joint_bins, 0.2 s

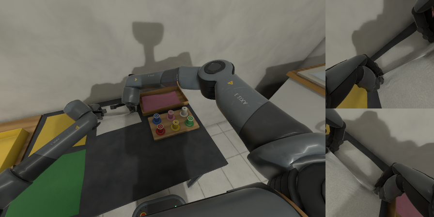R joints 88 24 -96 66 -117 51 -110, 634 68 7, 0 0 -100, 99 10 0, 0, tips 18 38 122, 24 50 123, 6 43 122, -14 43 56. L joints 24 52 -39 105 24 -65 56, 616 251 0, 2 1 -100, -99 -10 -3, 0, tips 18 -44 120, 24 -58 125, 6 -54 123, -14 -43 57. Torso joints 616. Base. Head -12 48. Camera 127 -16 553, 65 -14 -74, -21 -98 0

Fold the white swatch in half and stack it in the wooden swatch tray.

128 128 128 128 128 128 128 0 128 128 128 128 128 128 128 128 128 128 128 128 128 128 128 128 128 128 128 0 129 127 128 128 128 128 128 129 128 128 128 128 128 128 128 128 128 128
